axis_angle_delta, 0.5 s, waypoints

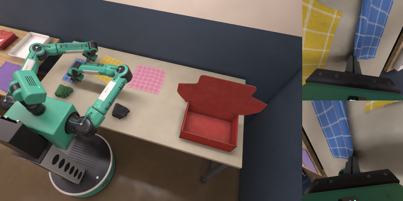R 468 125 842, -1 48 -88, 0 -88 -48, 2. L 696 121 841, 0 47 -88, 0 88 47, 2. Base. Camera -249 -738 2019, 52 15 -84, 30 -95 1

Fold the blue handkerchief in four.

right position: 0.1 0.0 0.1; rotation: -0.37 -0.93 0.01 0.4; gripper: 0.8
left position: 0.0 0.0 0.0; rotation: 1.00 0.00 -0.04 0.1; gripper: 1.7
base: 0.0 0.0 0.0
